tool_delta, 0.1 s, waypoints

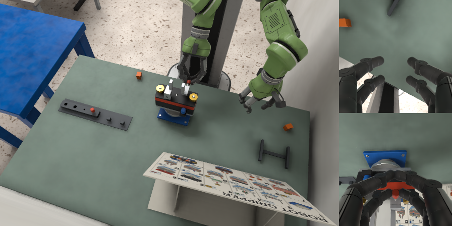R 71 688 517, -16 83 -53, 96 0 -29, 0, tips 19 -7 144, 18 5 143, -18 12 145, -18 -12 146. L 287 694 415, 0 100 0, -96 0 -26, 38, tips 18 27 147, 18 -27 146, -18 -27 147, -18 27 147. Base. Camera 1603, 0 88 48, 100 1 0

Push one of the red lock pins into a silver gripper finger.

R493501504t500504498i500494497m500487494r500514494 L500499500500500500499t500500499i500500500m500500500r500500500 B500500500
